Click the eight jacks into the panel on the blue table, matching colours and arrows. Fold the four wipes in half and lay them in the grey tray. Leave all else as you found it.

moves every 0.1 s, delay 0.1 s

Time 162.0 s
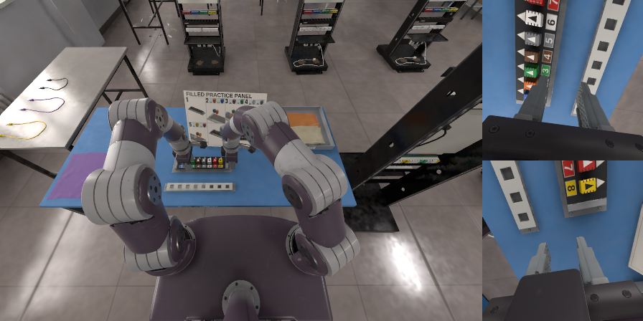C559 R491684361500600500500500600040e514575321 L441685358500600500500500400042e446569319

B501570500
B500571499
B500572499
B500572500
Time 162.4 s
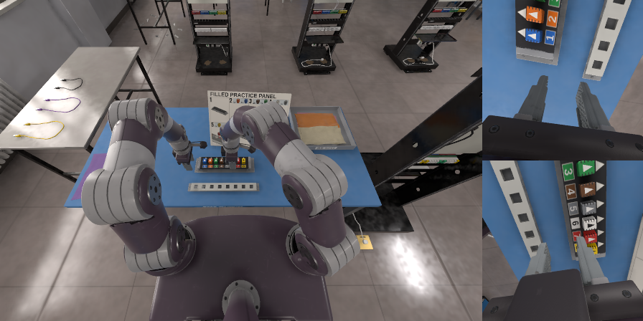C559 R491684361500600500500500600040e514575321 L441685358500600500500500400042e446569319

B501573500
B501573500
B501573500
B500573500
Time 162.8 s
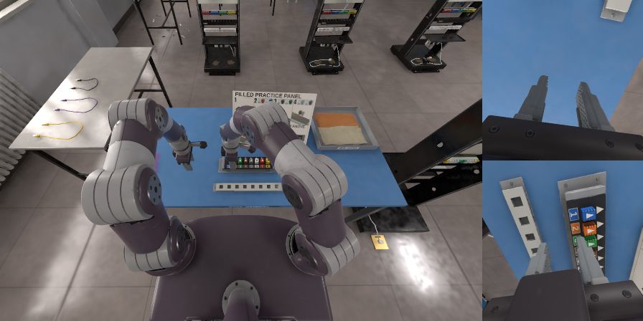C558 R491684361500600500500500600040e514575321 L441685358500600500500500400042e446569320

B500571499
B500570499
R502499499500500500500 B501569500
B501566500
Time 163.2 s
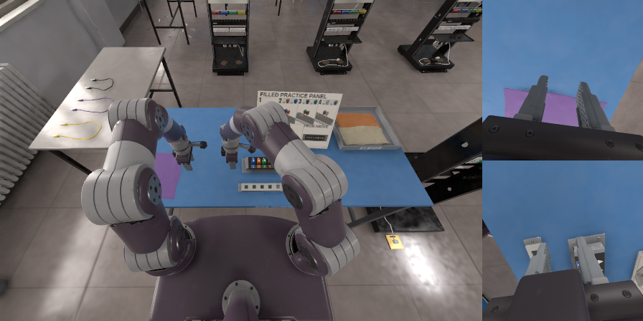C558 R491684361500600500500500600040e511575321 L441685358500600500500500400042e443569320

B501564500
B500561500
B500558500
B500555499
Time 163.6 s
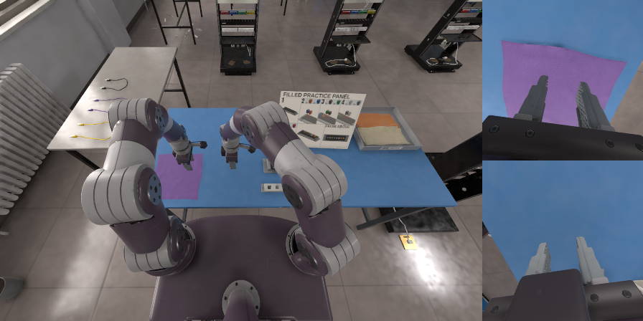C559 R491684361501600500500500600040e512575321 L442685358500600500500500400042e444569319

B500552499
B500548500
B501545500
B501540500
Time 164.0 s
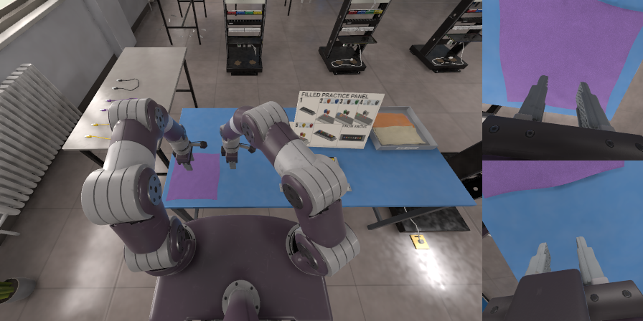C559 R491684361501600500500500600040e515575321 L441685358500600500500500400042e447569319

B500535500
B500531500
B500526500
B500522500
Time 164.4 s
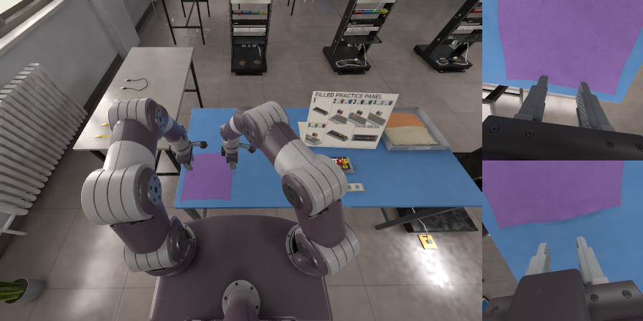C559 R492684361501600500500500600040e515575321 L442685358500600500500500400042e447569319

B500517500
B500512500
B500506500
hold
